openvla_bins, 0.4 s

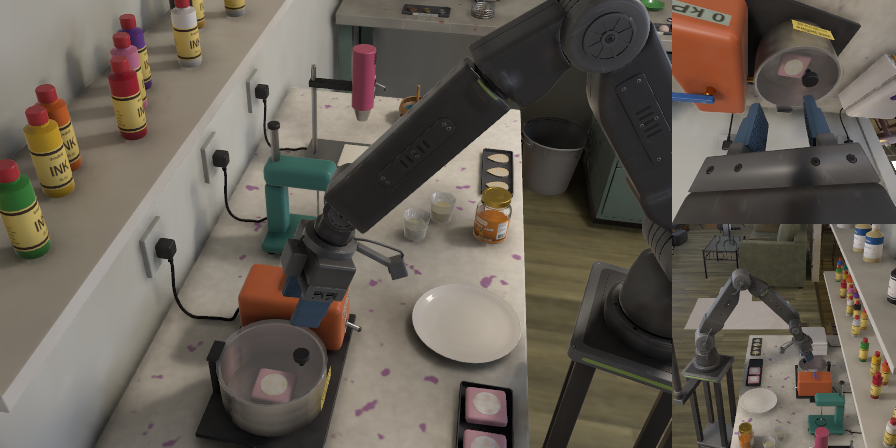R -45 106 901, -34 79 51, 25 60 -76, 45. Camera 805, 0 -78 -62

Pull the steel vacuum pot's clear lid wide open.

131 141 114 129 170 161 123
